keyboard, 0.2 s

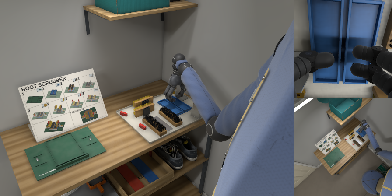R 186 842 1391, -3 100 -2, -81 -4 -59, 26, tips 0 -25 159, 15 23 160, -15 23 160. Base. Camera 901, 0 52 86, 100 -1 0

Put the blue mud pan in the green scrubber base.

> d2 f4 w2
